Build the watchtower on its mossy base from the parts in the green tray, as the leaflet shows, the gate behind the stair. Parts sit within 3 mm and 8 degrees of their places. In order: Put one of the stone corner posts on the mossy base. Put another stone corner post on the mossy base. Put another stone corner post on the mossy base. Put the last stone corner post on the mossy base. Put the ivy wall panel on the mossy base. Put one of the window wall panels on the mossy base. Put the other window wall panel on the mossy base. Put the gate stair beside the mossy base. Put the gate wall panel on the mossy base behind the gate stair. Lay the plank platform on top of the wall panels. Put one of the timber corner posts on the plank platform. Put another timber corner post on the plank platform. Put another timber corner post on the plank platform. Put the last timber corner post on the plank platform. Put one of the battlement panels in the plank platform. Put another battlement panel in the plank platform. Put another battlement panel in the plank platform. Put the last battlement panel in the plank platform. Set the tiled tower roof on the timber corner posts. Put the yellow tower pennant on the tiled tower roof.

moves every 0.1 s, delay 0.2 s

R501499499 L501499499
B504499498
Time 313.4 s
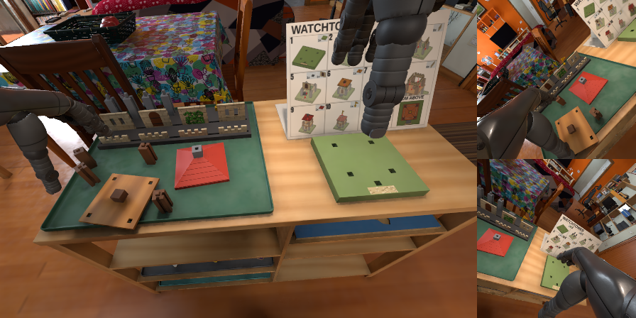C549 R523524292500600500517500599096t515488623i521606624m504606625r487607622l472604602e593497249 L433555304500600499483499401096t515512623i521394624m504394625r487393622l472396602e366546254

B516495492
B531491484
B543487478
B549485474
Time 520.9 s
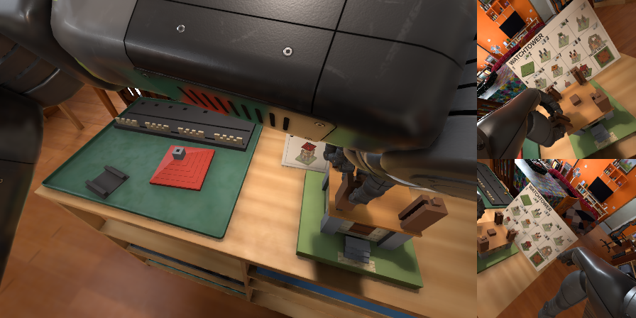C548 R615530275500600500495500600096t515488623i521606624m504606625r487607622l472604602e631539202 L537564291501600499471499404019t515471624i524438625m506437625r490461557l478458551e453509292

L499503499
L499505499
L499505499
L499505499
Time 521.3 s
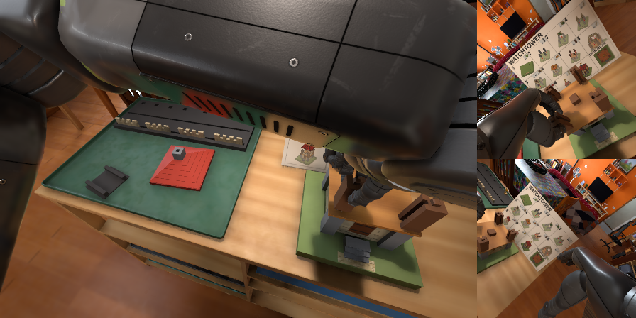C548 R615530275500600500495500600096t515488623i521606624m504606625r487607622l472604602e631539202 L537565291500600500471500404019t515471624i524438625m506437625r490461557l478458551e453509292

L499505499
L499505499
L499504499
hold
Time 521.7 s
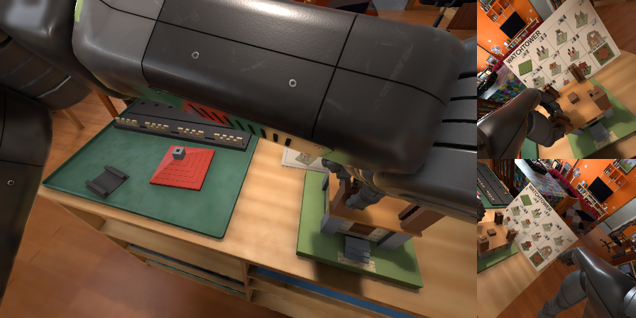C548 R615530275500600500495500600096t515488623i521606624m504606625r487607622l472604602e631539202 L537568291500600500471500404019t515471624i524438625m506437625r490461557l478458551e454510292

hold
L499499499
hold
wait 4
Lt501491498i499505499m500504499r500501501
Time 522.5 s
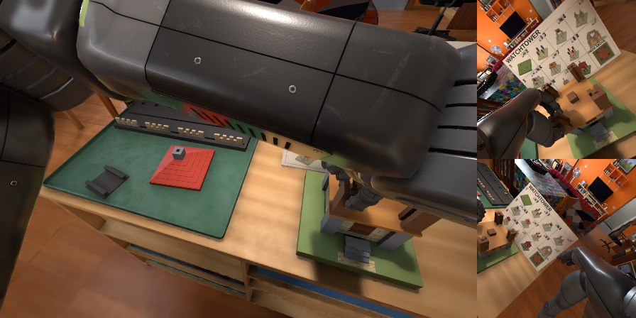C548 R615530275500600500495500600096t515488623i521606624m504606625r487607622l472604602e631539202 L537568291500600500471500404019t515471624i524438625m506437625r490461557l478458551e454510293

L498498499t500501500i500501500m500501500r500500501
Li500499500m500499500r500499500
L499497500t500501500i500499500m500498500r500499499
L499497500t500501500i500498500m500497500
L499495500t500502500i500497500m500497500
L498485500t500508500i500490500m500492500r500500503l501502502
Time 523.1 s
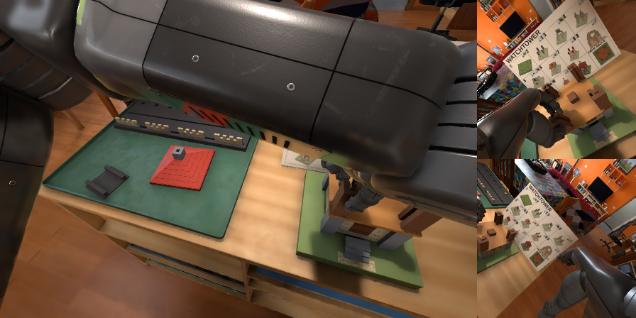C548 R615530275500600500495500600096t515488623i521606624m504606625r487607622l472604602e631539202 L537567291500600500471500404023t515474624i524436626m506435626r490460557l478458551e454510292

L496473502t500506500i500491500m500492500r500500504l500501502
L489465512r500501504l500501504
L481466523500500501500r500499505l500501503
L473484534l501503504
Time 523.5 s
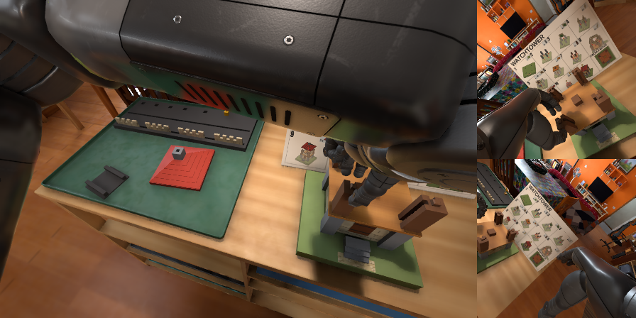C548 R615530275500600500495500600096t515488623i521606624m504606625r487607622l472604602e631539202 L536561292501600500471500404037t515480624i524427626m506427626r490461560l478459553e452508292

L469504539501500501500r500499503l501502503e468509507
L467518541501500501500r500500502l501501504
L467522540501500502500
L468524539r500500501
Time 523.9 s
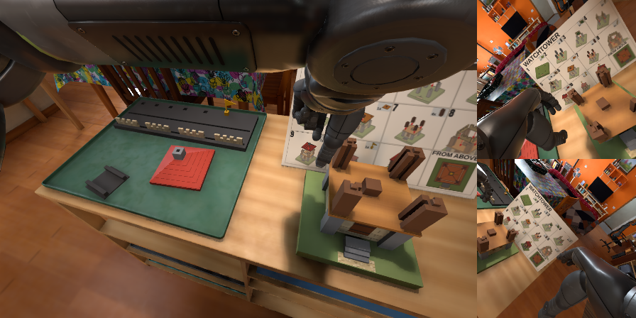C548 R615530275500600500495500600096t515488623i521606624m504606625r487607622l472604602e631539202 L525557306499600500471500404039t515480624i524426626m506426626r490460565l479462557e441509293

L468524539501500501500
L468523539501500501500
L467523540501500501500
L467524540501500501500e475519501
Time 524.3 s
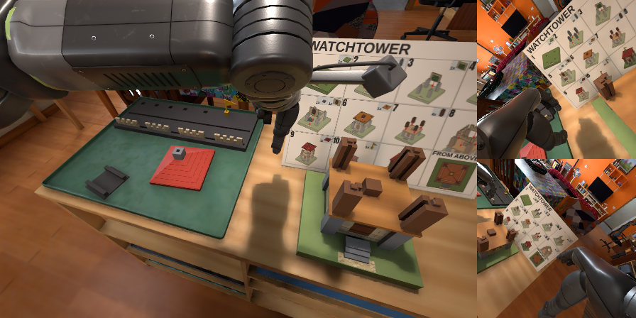C548 R616530275500600500495500600096t515488623i521606624m504606625r487607622l472604602e631539202 L511568325497600501470500404039t515480624i524426626m506426626r490460566l479461560e425520297

L468524540501500501500e479517500
L468524540501500502500e482517500
L468523539e484518500
L469525537501500501500
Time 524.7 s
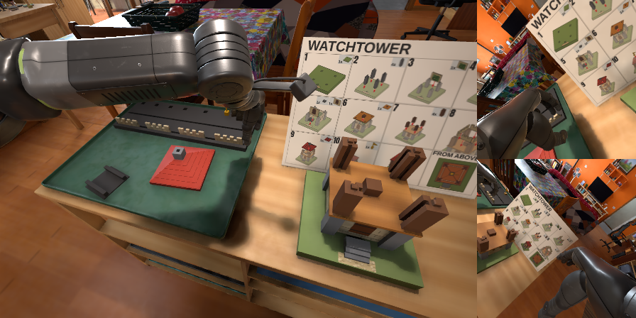C548 R616530275500600500495500600096t515488623i521606624m504606625r487607622l472604602e632539202 L499577339495600501470500404039t515480624i524426626m506426626r490460566l479461560e417526297

L472523534501500501500
L479522525
L486517516
L493509507
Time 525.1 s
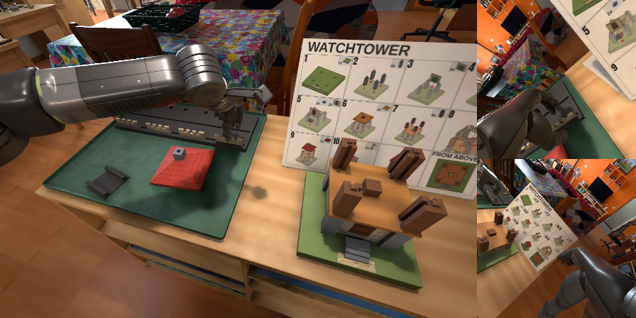C548 R616530275500600500495500600096t515488623i521606624m504606625r487607622l472604602e632539202 L488588355493600502470500405039t515480624i524426626m506426626r490460566l479461560e411533297

L497502502
hold
hold
hold
hold
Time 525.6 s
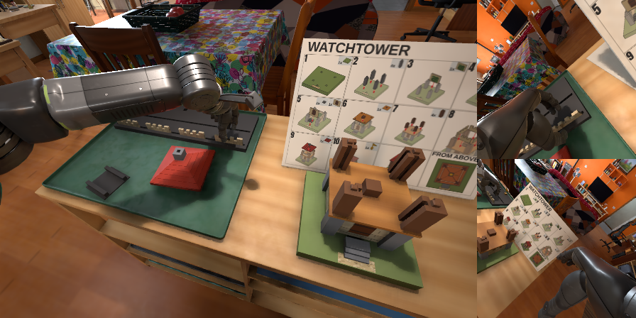C548 R616530275500600500495500600096t515488623i521606624m504606625r487607622l472604602e632539202 L485592358493600502470500405039t515480624i524426626m506426626r490460566l479461560e410537297

hold
L500506499t500495500i500506500m500505500
L500514500
L500518500i500506500m500505500
L499515500t500496500i500505500m500506500
L499508499t500497500
Lt500496500e502499501
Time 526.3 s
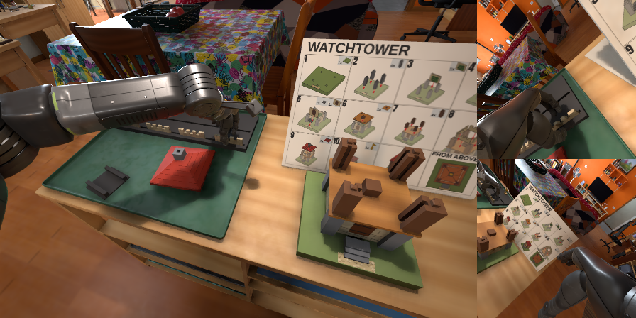C548 R616530275500600500495500600096t515488623i521606624m504606625r487607622l472604602e632539202 L485596358493600502470500405030t515476624i524432626m506431626r490460566l479461560e410539298

Li500503499m500502499
Lt501493498i499505498m500504498r500500498l500499498
Lt500499500i500501500m500499500r500500501l500499500
Lt500497500i500503500m500504500r500500501
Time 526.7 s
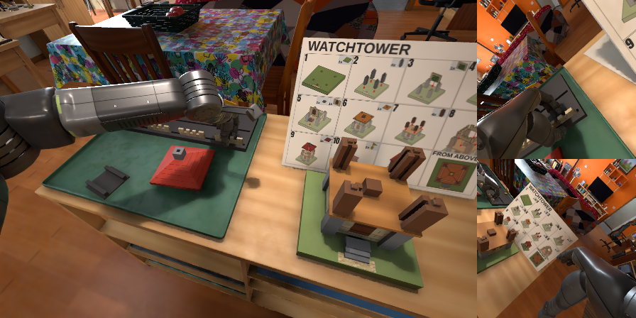C548 R616530275500600500495500600096t515488623i521606624m504606625r487607622l472604602e632539202 L485598358493600503470500405022t515472624i524434626m506435625r490460566l479461560e410539298

Lm500503501r500500501l500500501
Lt500497500i500503500
Lt500497500i500504500m500504500
Lt500497500m500505500
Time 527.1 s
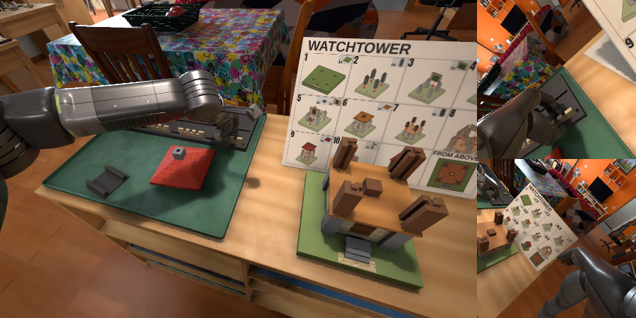C548 R616530275500600500495500600096t515488623i521606624m504606625r487607622l472604602e632539202 L485598358493600502470500405015t515469624i524438625m506439625r490460566l479461559e410539298

Lt499497500i500504500m500505500
Lt499497500i500504500m500505500
Lt500497500i500504500m500505500
Lt500498500i500505500m500501500
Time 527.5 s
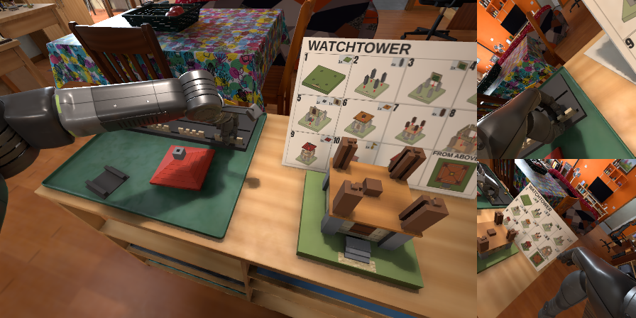C548 R616530275500600500495500600096t515488623i521606624m504606625r487607622l472604602e632539202 L485598358493600502470500404008t515465624i524441625m506444625r490460566l479461559e410539298

Lt500501500i500505500m500500499
Lt500499500i500502500m500502499
Lt501492498i499502499m499506498r500500499l500500499
Lt501484495i498505497m499509497r500500497l500500497
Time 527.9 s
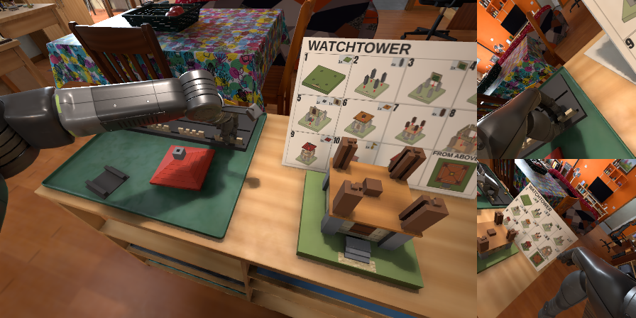C548 R616530275500600500495500600096t515488623i521606624m504606625r487607622l472604602e632539202 L485598358493600502470500405004t515465624i524446626m506445626r490460566l479461559e410539298

Lt502480492i498507496m499510495l501500497
L499497499t502482493r500500497
L499491499t502482493i498508497m499511495r500500497l501499498
L499486499t502483494l501499498
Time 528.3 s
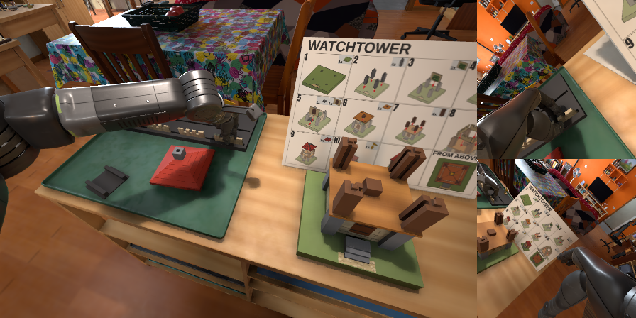C548 R616530275500600500495500600096t515488623i521606624m504606625r487607622l472604602e632539202 L485598358493600502470500405001t515463624i523446625m506447626r490460564l478461557e410539298

L499485499r500500497l500500498
L499489499m500511494r500500497l500500498
hold
Lr500499497l500499498
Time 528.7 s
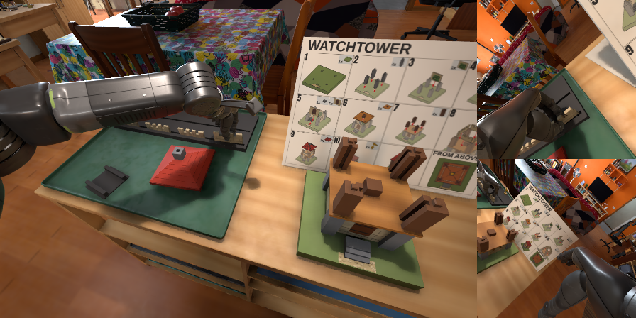C548 R616529275500600500495500600096t515488623i521606624m504606625r487607622l472604602e632539202 L485594357493600502470500405001t515463624i523446625m505448626r490460561l479460554e410537297

hold
L499498499
Lt501482493r500499499l500499499
hold
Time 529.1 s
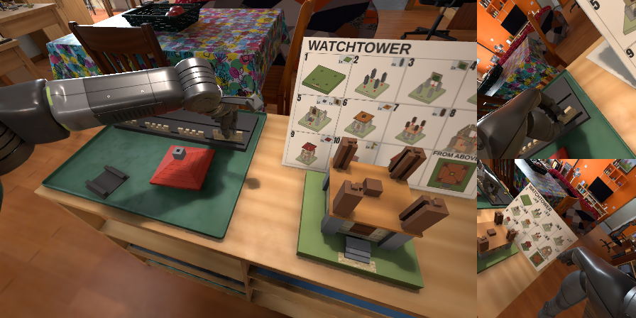C549 R616530275500600500495500600096t515488623i521606624m504606625r487607622l472604602e632539202 L485593358493600502470500405001t516463624i523446625m506448626r490459557l479459552e410537297

L505495496
L515488490r499499499l500500499
L526479482500501499500e516486503
L534473476500502499500
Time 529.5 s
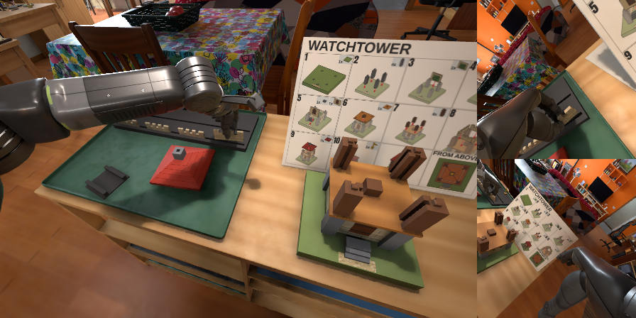C549 R616529275500600500495500600096t515488623i521606624m504606625r487607622l472604602e632539202 L487592357493600502470500405001t515463624i523446625m506448626r490459557l478458551e411537297

L538470473501502500500
L540469472500502500500
L539469473500502500500t500483494r500499500e531481502
L539469473500502500500e532480500
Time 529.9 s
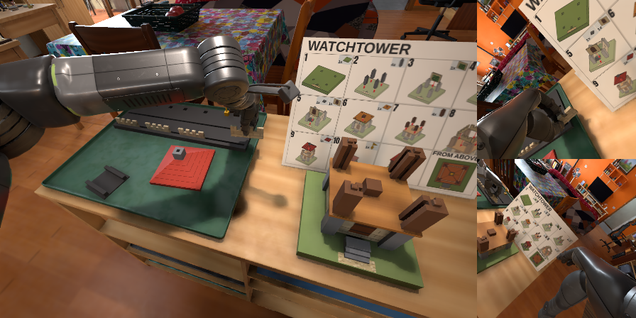C548 R616530275500600500495500600096t515488623i521606624m504606625r487607622l472604602e632539202 L501581347494600503468501405001t515463624i523446625m506448626r490458556l478458551e418531299

L539469473501502499500e534479498
L539468473500502499500
L538469472500502500500
L539470472500502500500
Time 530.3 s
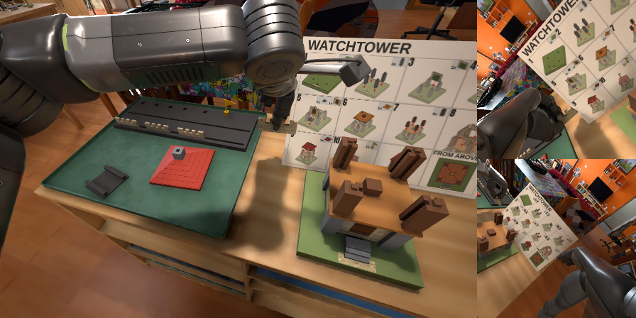C548 R616529275500600500495500600096t515488623i521606624m504606625r487607622l472604602e631539202 L518569336494600504465501406001t515463624i523446625m506448626r490457556l478458551e431522299

L539469473501502499500
L539469473500502499500e537483488
L539470473501502499500e540482485
L540471472501502500500
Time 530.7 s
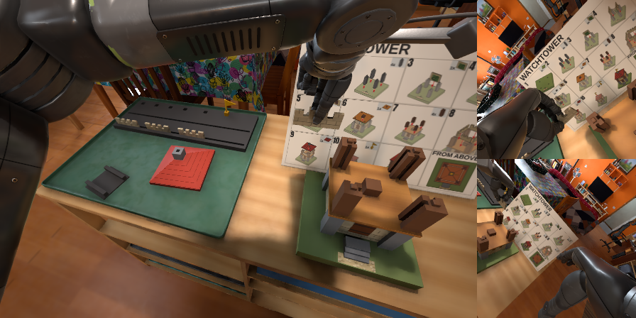C548 R615530275500600500495500600096t515488623i521606624m504606625r487607622l472604602e631539202 L534557326495600504463502407001t515463624i523446625m506448626r490457556l478458551e445515296

L538482473501502500500
L536500474500502499500
L526516482t499482493i499508497
L513522490
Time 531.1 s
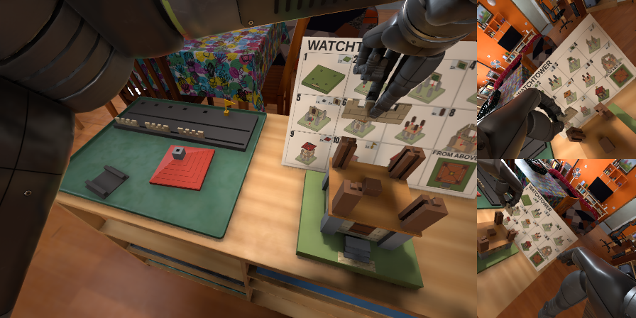C548 R615529275500600500495500600096t515488623i521606624m504606625r487607622l472604602e631539202 L550548315495600505460502408001t515463624i523446625m506448626r490457556l478458551e461509290

L503517497
L499509498
hold
hold
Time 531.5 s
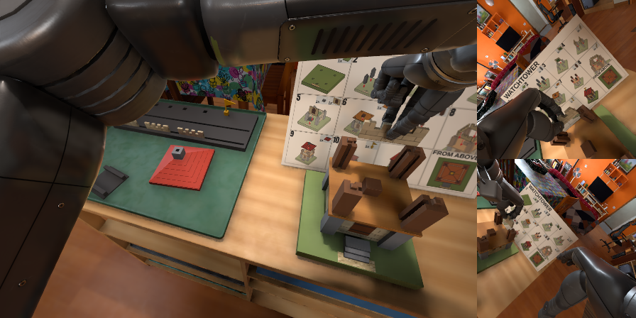C549 R615529275500600500495500600096t515488623i521606624m504606625r487607622l472604602e631539202 L556555311496600505460502408001t515463624i524446625m506448626r490457556l478458551e468513289

L499498500
Li498507497r500502501
hold
hold
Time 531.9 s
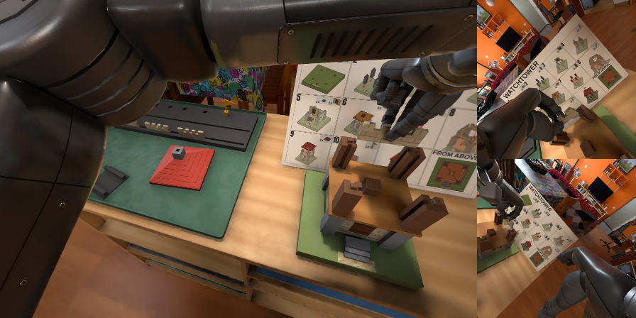C549 R615529275500600500495500600096t515488623i521606624m504606625r487607622l472604602e631539202 L556555311496600505460503408001t515463624i524446625m506448626r490457556l478458551e468513290

Lr500502501
hold
Lm499509495r500502501
hold
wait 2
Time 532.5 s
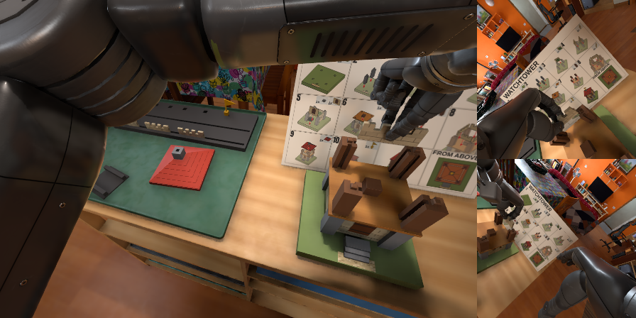C549 R615529275500600500495500600096t515488623i521606624m504606625r487607622l472604602e631539202 L556555311496600505460502408001t515463624i523446625m506447626r490461558l478458551e468513290

hold
L498500499501498502500
L498501498502496503500e508496494
hold
L499500499
L499505499
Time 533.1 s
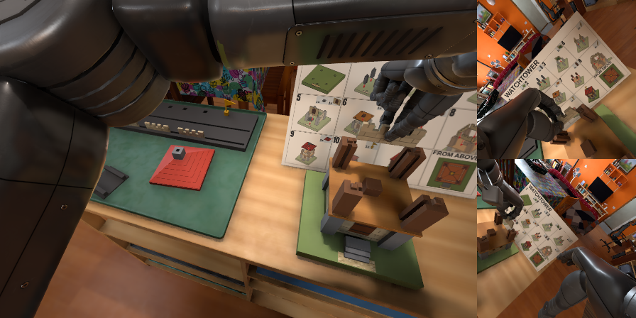C549 R615529275500600500495500600096t515488623i521606624m504606625r487607622l472604602e631539202 L556556311493600506462503408001t514462624i523446625m505447626r490461558l478458551e469512289

L499509500
L499506499
hold
hold
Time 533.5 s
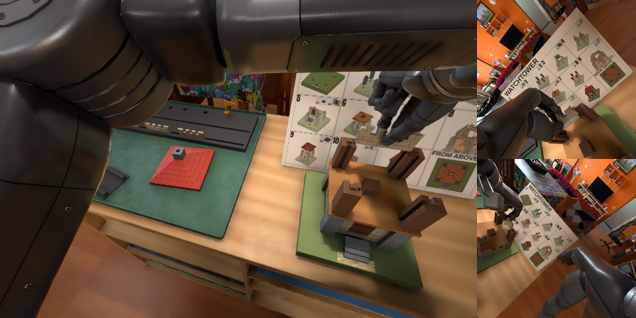C548 R615530275500600500495500600096t515488623i521606624m504606625r487607622l472604602e631539202 L556558311493600506463503407001t514462624i523446625m505447626r490461558l478458551e470513289

hold
hold
L499508499
L499518499
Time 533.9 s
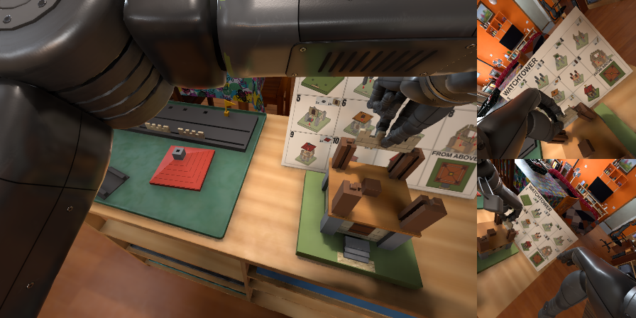C548 R615530275500600500495500600096t515488623i521606624m504606625r487607622l472604602e631539202 L556559311493600506463503407001t514462624i523446625m505447626r490461558l478458551e470513289

L498526499
L498527500e503521510
L499524499e502522509
L499518499
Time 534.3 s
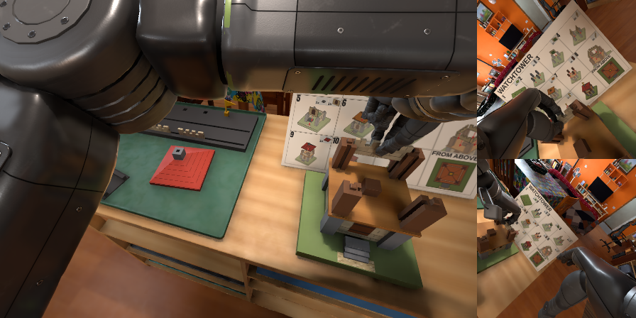C548 R615530275500600500495500600096t515488623i521606624m504606625r487607622l472604602e631539202 L556565311493600506463503407001t514462624i523446625m505447626r490461558l478458551e470516291

L499508499
hold
hold
hold
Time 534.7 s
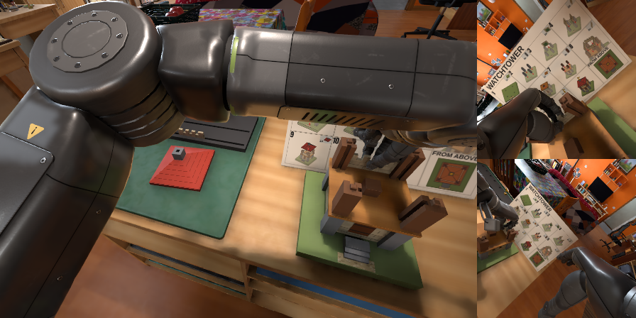C548 R615530275500600500495500600096t515488623i521606624m504606625r487607622l472604602e631539202 L555573311493600506463503407001t514462624i523446625m505447626r490461558l478458551e470522293

L499498499t500491497i499504499m500505498
Lt501500500i500500501m500501500
L499497499t500501500i500499500m500499500
L499497499t500502500i500499500m500498500
L499497499i500498499m500498499
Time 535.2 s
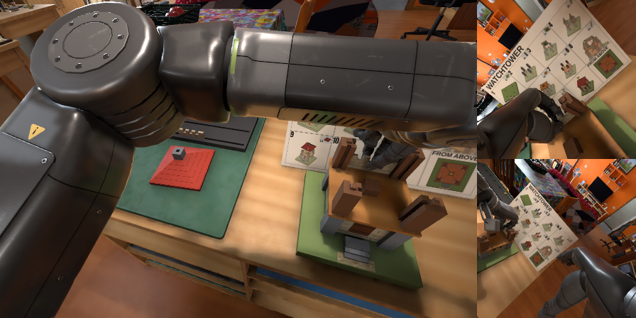C548 R615530275500600500495500600096t515488623i521606624m504606625r487607622l472604602e631539202 L556573311493600506463503407003t515464624i523445626m506447626r490461558l478458551e470522293

L499495499t499502500i500497500m500497500
L499485499t500508500i500492500m500490500r500500503l500501503
L498472500t500506500i500492500m500491500
L495458502l501502506
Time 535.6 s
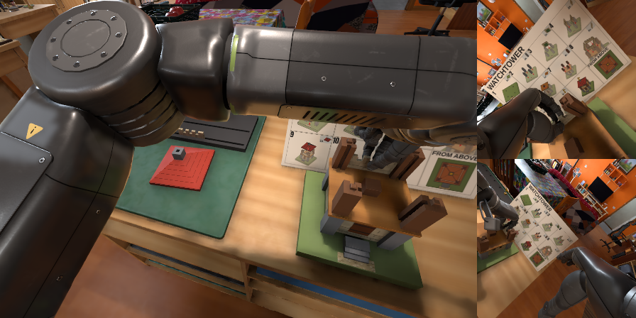C548 R615530275500600500495500600096t515488623i521606624m504606625r487607622l472604602e631539202 L556571311493600506463503407010t514467624i523441626m506442626r490461559l478459551e470521293

L488452505m501498499r500499504l501501504e492479493
L475460513r500499504l500500503e479482499
L461476520499499500500l500500502e467490506
L453496525l500500502
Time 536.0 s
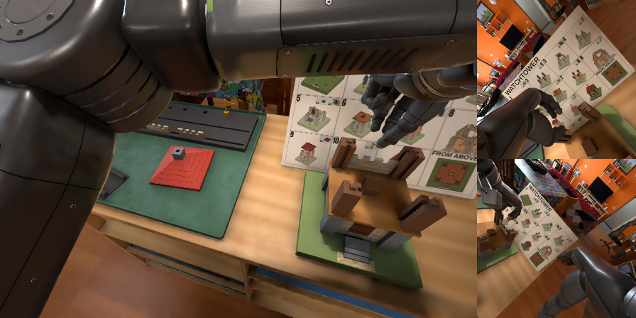C548 R615530275500600500495500600096t515488623i521606624m504606625r487607622l472604602e631539203 L551554314493600506463503407021t515471624i523435625m506436625r490461563l478460557e465514292

L452510526499499500500r500499502
L453517526500499500500
L453518525500499500500l501500501
L453518525500499500500e457514507
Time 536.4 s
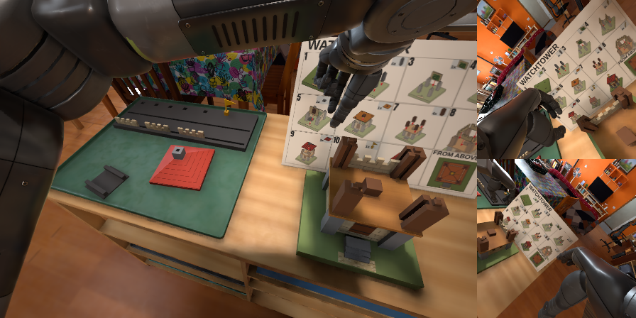C549 R615529275500600500495500600096t515488623i521606624m504606625r487607622l472604602e631539202 L535555322493600505464502407021t515471624i523435625m507436625r490460566l478460559e452514295

L452519525499499500500e458514504
L453518525499499500500l500501500e459516502
L452518525e460517500
L453518525500499500500e462515497
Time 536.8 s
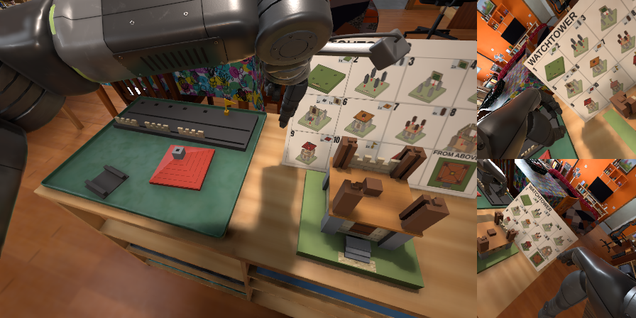C549 R615529275500600500495500600096t515488623i521606624m504606625r487607622l472604602e631539202 L516563333493600504465502406021t515471624i523435625m507436625r490460566l479460559e433520298

L452519526500498500500
L452518526
L453519525499499500500
L453519525
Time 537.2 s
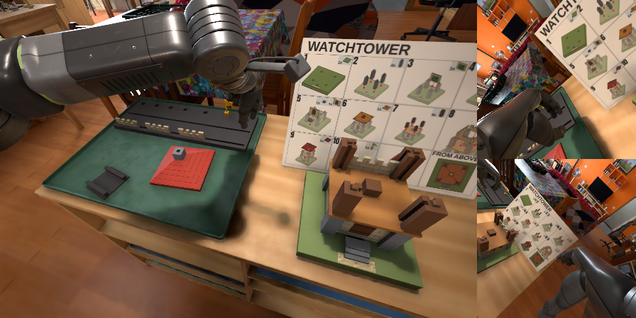C548 R616530275500600500495500600096t515488623i521606624m504606625r487607622l472604602e632539202 L497571344493600504467501406021t515471624i523435625m507436625r490460566l479461559e417527298

L452519526500499500500e471515490
L453518525500499500500e475513490
L454518525500499500500e479513491
L455519524500499500500e481514491
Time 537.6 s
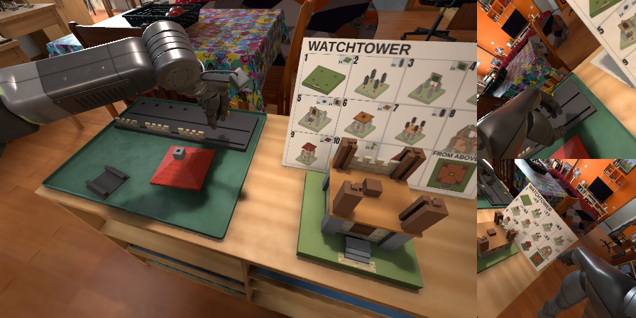C549 R616530275500600500495500600096t515488623i521606624m504606625r487607622l472604602e632539202 L475580356493600503468500405021t515471624i523435625m507436625r490460566l479461559e401536293

L459520522500499500500e484513492
L468518517
L479516510500499500500
L490508504
